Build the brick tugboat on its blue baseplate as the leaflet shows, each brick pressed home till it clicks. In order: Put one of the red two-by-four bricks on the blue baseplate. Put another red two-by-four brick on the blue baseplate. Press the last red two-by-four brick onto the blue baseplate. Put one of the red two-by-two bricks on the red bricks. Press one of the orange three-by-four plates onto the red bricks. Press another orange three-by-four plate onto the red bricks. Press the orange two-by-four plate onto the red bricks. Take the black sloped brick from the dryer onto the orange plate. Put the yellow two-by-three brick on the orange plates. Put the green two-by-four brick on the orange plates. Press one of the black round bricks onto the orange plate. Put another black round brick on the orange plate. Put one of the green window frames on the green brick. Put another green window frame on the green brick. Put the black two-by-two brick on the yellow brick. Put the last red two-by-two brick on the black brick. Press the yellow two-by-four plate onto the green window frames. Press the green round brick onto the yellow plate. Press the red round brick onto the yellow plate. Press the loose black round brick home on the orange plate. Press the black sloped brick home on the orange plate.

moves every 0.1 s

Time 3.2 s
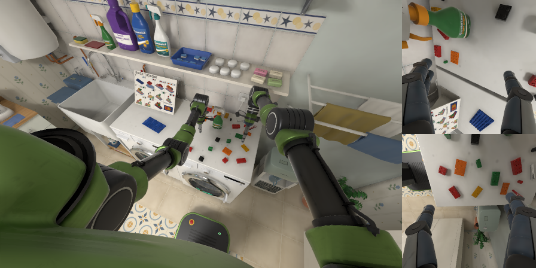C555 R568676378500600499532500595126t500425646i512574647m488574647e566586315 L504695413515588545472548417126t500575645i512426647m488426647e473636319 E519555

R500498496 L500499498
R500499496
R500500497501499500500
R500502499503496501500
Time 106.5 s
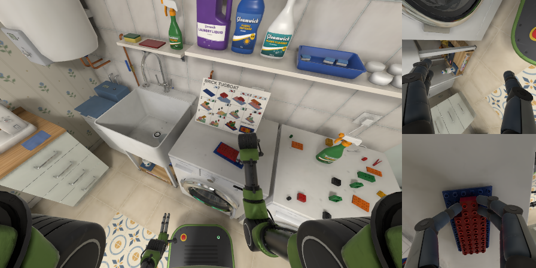C552 R559682348497600494442494419025t500479643i512521646m488521645e555660258 L446774274500570572500572430126t500575645i512426647m488426647e440650199 E500552

Rt500499500i500499500m500499500
Rt500499500i500501500m500501500
Rt500498500i500503500m500503500
Rt500499500
Rt500499500
hold
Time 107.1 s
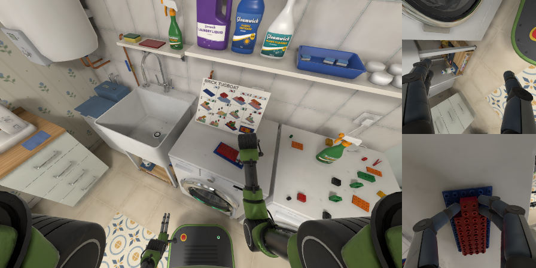C552 R559682347497600494442494419032t500476644i512525646m488525646e555660258 L446774274500570572500572430126t500575645i512426647m488426647e440650199 E500552

hold
Rt500498500i500502500m500502500
R500498500t500497501i500503500
R500496500t500496502m500503501
R500493500
R500488499i500501501
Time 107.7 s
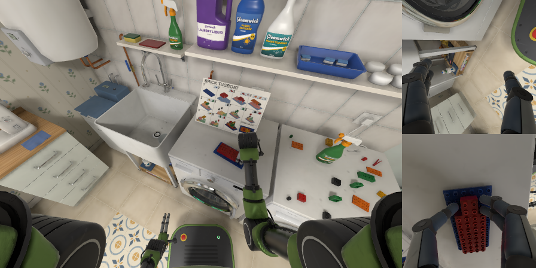C552 R559681348497600494442494419039t500471645i512527646m488528647e555660258 L446774274500570572500572430126t500575645i512426647m488426647e440650199 E500552

R500482499
R500476499
R500471499
R500474499
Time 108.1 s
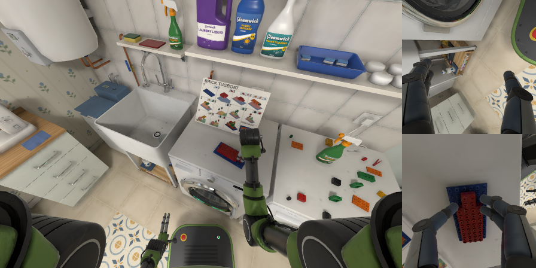C552 R559673347497600495442494419040t500471646i512528647m488528647e555660261 L446774274500570572500572430126t500575645i512426647m488426647e440650199 E500552

R500483499
hold
hold
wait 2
Rt500497501i500502501m500503501
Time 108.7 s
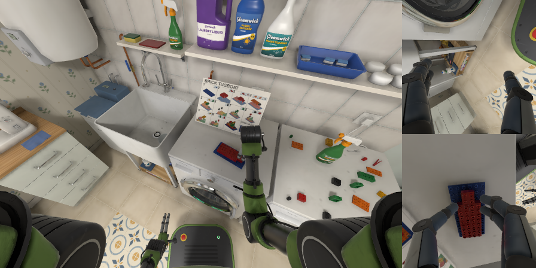C552 R559670347497600494442494419040t500471646i512528647m488528647e555659264 L446774274500570572500572430126t500575645i512426647m488426647e440650199 E500552

Rt500486503i500513503m500513503
Rt500470503i500529503m500527503
Rt500461500i500535500m500539500
Rt500470498i500533497
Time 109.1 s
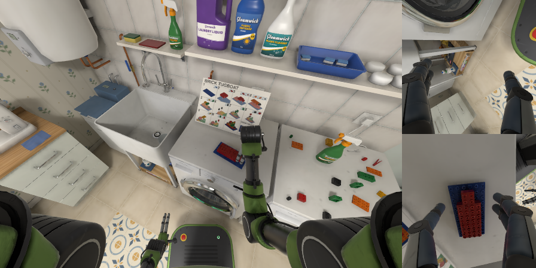C552 R559670347497600494442494419103t500438649i512558650m488559650e555659264 L446774274500570572500572430126t500575645i512426647m488426647e440650199 E500552

Rt500480496i500521496m500522496
hold
hold
hold
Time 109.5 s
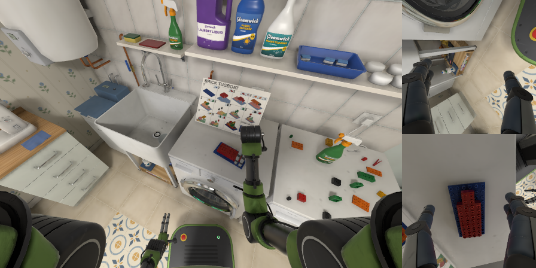C552 R559670347497600494442494419126t500425646i512573647m488573647e555659264 L446774274500570572500572430126t500575645i512426647m488426647e440650199 E500552

R512488495500501500500t500508500i500492500m500492500
R524478490500506500500t500512500i500488500m500488500
R537476484500519500500t500511500i500489500m500489500
R544485480501534500500t500511499i500490499m500490499
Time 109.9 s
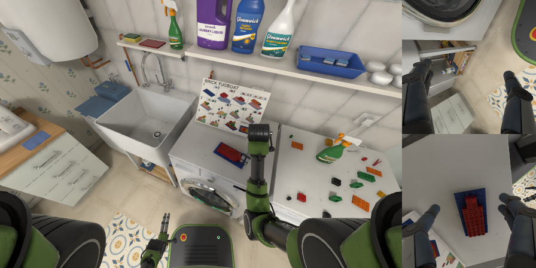C552 R566665345497600495436494423109t500436646i512562647m488563647e556659265 L446774274500570572500572430126t500575645i512426647m488426647e440650199 E500552

R546494479503544499500t500511500i500490500m500489500
R545500479505548497500t500511500i500489500m500489500
R543502479509548495500t500512500i500488500m500488500
R542502479513547492500t500511497i500489497m500489497
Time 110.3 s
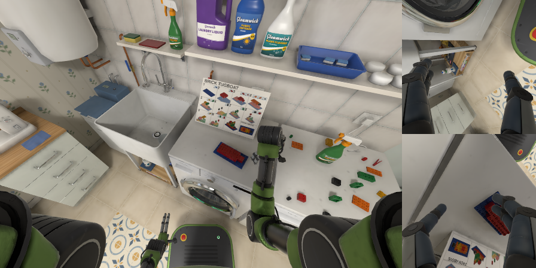C552 R583664337498600504404499472080t500451646i512548647m488548647e558659263 L446774274500570572500572430126t500575645i512426647m488426647e440650199 E500552

R542502479516546490500t500511493i500489493m500489493
R541502479518545489500t500513487i500488487m500488487
R541503479521544489500t500510491i500492493m500492493
R540503480523543490500t500507498i500496499m500495499
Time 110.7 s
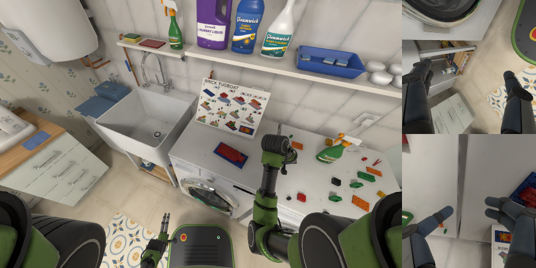C552 R597665331517596522404511526053t500465635i512535636m488535636e558661254 L446774274500570572500572430126t500575645i512426647m488426647e440650199 E500552

R540503480525542491500t500501496i500499496m500498496
R539503481527541493500t500502495i500497494m500497494
R536503481529539496500
R533503483532538500500t500503499i500499500m500499500
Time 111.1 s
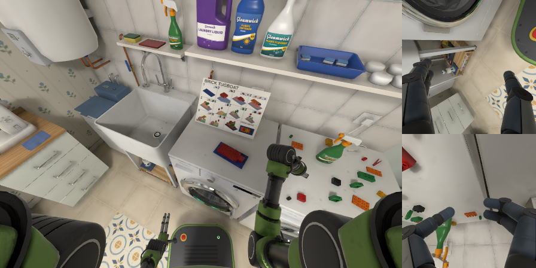C552 R611666325538584539428500570047t500467630i512532632m488531632e556662245 L446774274500570572500572430126t500575645i512426647m488426647e440650199 E500552

R530502485534536504500t500511496i500493498m500493498
R527502487535534508500t500502499i500498499m500499499
R523502488535533511500t500498499i500500498
R520502489535532514500
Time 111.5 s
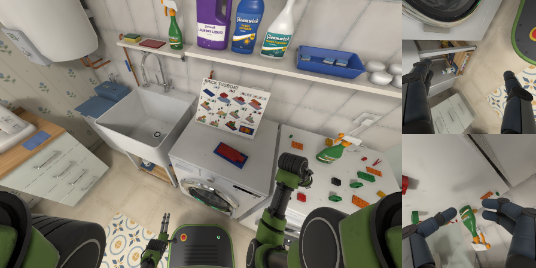C552 R620666321549569553462462585042t500470629i512529631m488530631e554661239 L446774274500569572500572431126t500575645i512426647m488426647e440650199 E500552

R517501491534532517500m500502500
R516501492534531519500
R514501493533530521500
R513501493533530522500
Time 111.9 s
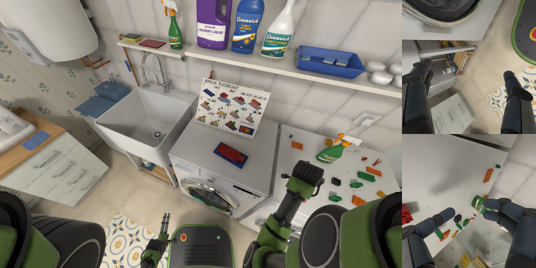C552 R626667319555559559504427568045t500468629i512531631m488531631e551661237 L446774274500569572500572431126t500575645i512426647m488426647e440650199 E500552

R513500493532530524500
R513500494530530526500
R513500494528530528500
R513500495526530529500
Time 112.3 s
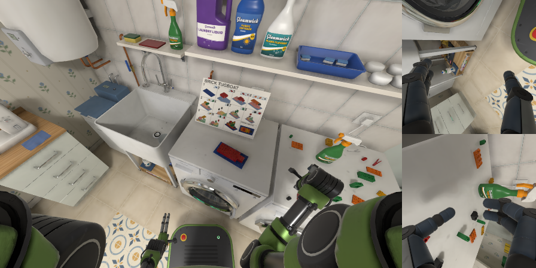C552 R630667317559555558547417531045t500468629i512531631m488531631e550661237 L446774274500569572500572431126t500575645i512426647m488426647e440650199 E500552

R513500494525530530500
R514500494523530532500
R515500494521530533500
R517500494519531534500
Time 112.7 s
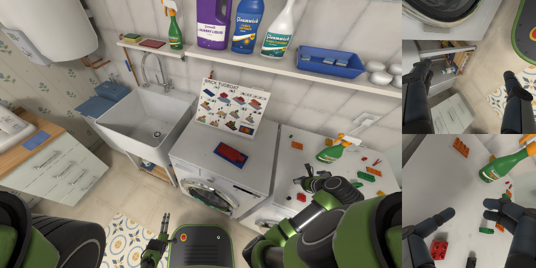C552 R635667315557563553578439487045t500468629i512531631m488531631e552662241 L446774274500569572500572431126t500575645i512426647m488426647e440650199 E500552

R519500493516531534500
R521499492514532535500
R524499490511532536500
R527499489507533536500
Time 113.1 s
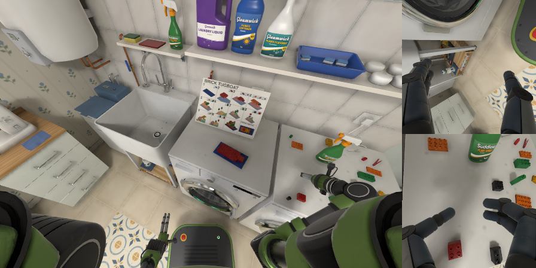C552 R642667312546577544583479449045t500468629i512531631m488531631e561661246 L446774274500569572500572431126t500575645i512426647m488426647e440650199 E500552

R532500488502534536500
R536500487498535535500
R539500485493536533500
R542500484489537531500
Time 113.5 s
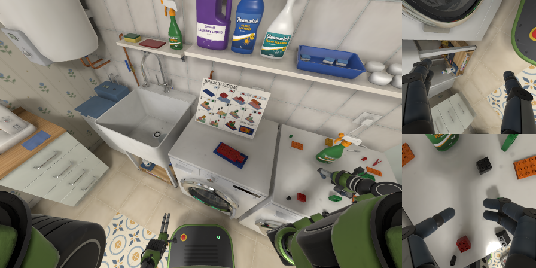C552 R654668307526593526558507419045t500468629i512531631m488531631e577659251 L445774274500569572500572431126t500575645i512426647m488426647e440650199 E500552

R543500484485537529500
R544500484483538526500
R543500484487541520500
R541501483491544513500
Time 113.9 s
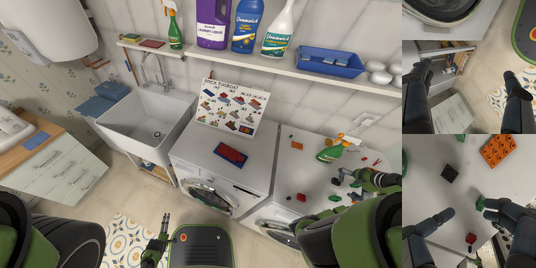C552 R668669301502600503514502401045t500468629i512531631m488531631e595652257 L445774274500569572500572431126t500575645i512426647m488426647e439650199 E500552

R539501482496547506500
R539501481498549502500
R542502480500550499500
R544504480500548498500
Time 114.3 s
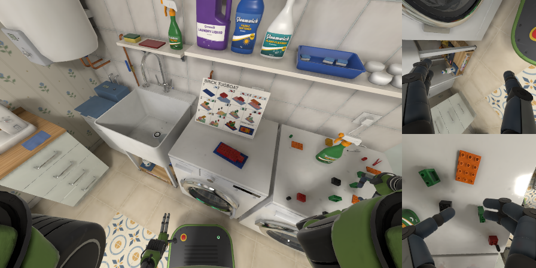C552 R683670295498600500458499409045t500468629i512531631m488531631e601649257 L445774274500569572500572431126t500575645i512426647m488426647e440650199 E500552

R543509481500536498500
R537513484500522498500
R523512489
R511507494
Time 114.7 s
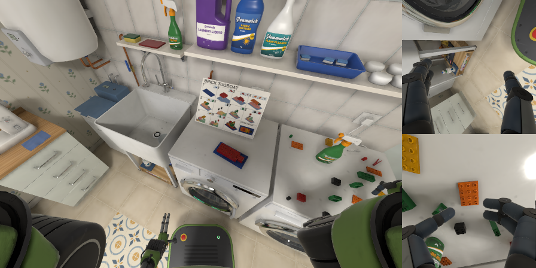C552 R694673290499600501436500423045t500468629i512531631m488531631e605647256 L445774274500569572500572431126t500575645i512426647m488426647e439650199 E500552

hold
R499500499
hold
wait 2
R498499500
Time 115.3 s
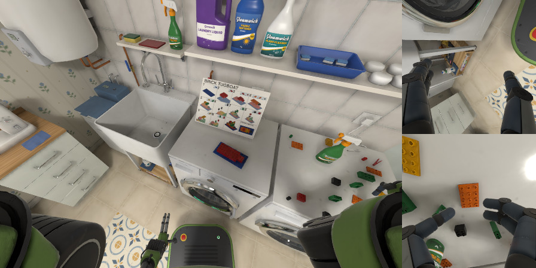C552 R695674290500600500436500423045t500468629i512531631m488531631e605647256 L445774274500569572500572431126t500575645i512426647m488426647e439650199 E500552

hold
hold
hold
hold
R498511499500501500500
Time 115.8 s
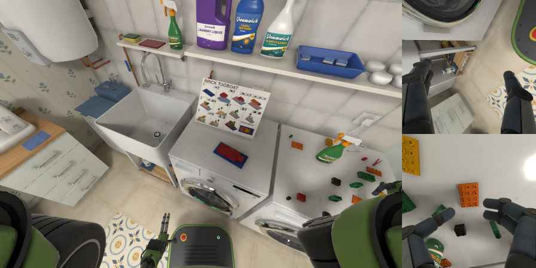C552 R694674290500600500436500423045t500468629i512531631m488531631e604647256 L445774274500569572500572431126t500575645i512426647m488426647e440650199 E500552

R497523500
R497533500
R498532500
R498528500
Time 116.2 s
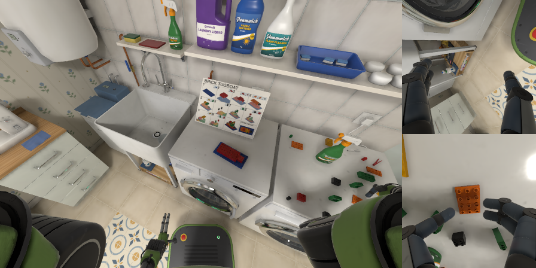C552 R694683290499600500435500424045t500468629i512531631m488531631e602648255 L445774274500569572500572431126t500575645i512426647m488426647e440650199 E500552

R498521499
R499512500
hold
R499501500499500500500
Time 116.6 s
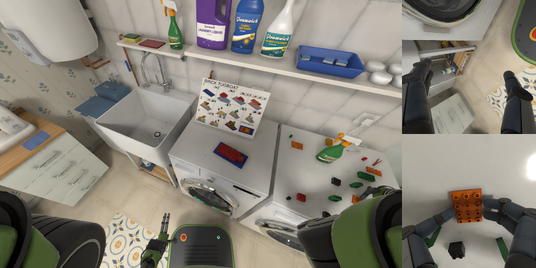C552 R694689290500600500435500424045t500468629i512531631m488531631e601649255 L445774274500569572500572431126t500575645i512426647m488426647e440650199 E500552

hold
hold
Rt500504500i500496500m500496500
Rt500512500i500488500m500488500
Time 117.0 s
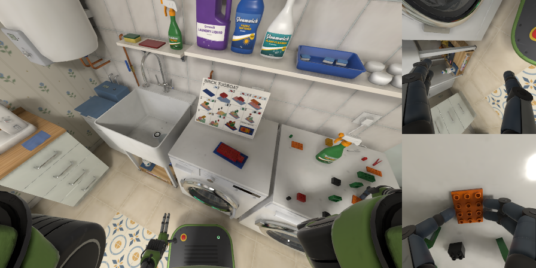C552 R694689290499600499435499424042t500470629i512529631m488530631e601649255 L445774274500569572500572431126t500575645i512426647m488426647e440650199 E500552

Ri500488500m500488500
Rt500500499i500500499m500500499
R499502500500500500500t500498499m500502498
R499501500
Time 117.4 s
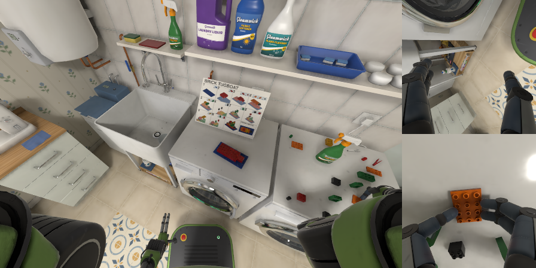C552 R694688290500600500435500424036t500473629i512526631m488527631e601649255 L445774274500569572500572431126t500575645i512426647m488426647e440650199 E500552

R499499500t500503500i500497500m500497500
R499496499i500496500m500496500
R499492499
R499486499
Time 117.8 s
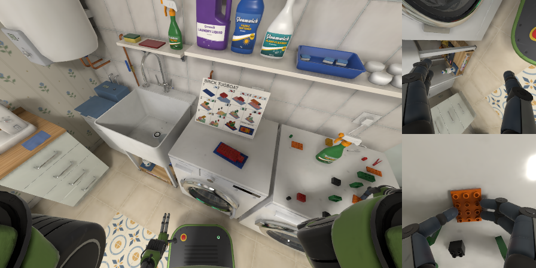C552 R694687290500600500435500424035t500473630i512526631m488526631e601649255 L445774274500569572500572431126t500575645i512426647m488426647e440650199 E500552

R499480500
R500474500
R499472500
R499479500
